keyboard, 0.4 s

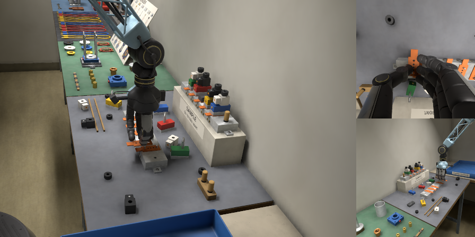R -61 593 973, 0 100 0, -31 1 95, 7, tips 0 -18 176, 30 12 178, 0 12 178, -30 11 178. Camera 681, 4 47 88, 100 -9 0

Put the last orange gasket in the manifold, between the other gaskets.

> d11 f8 w58 q1 x7
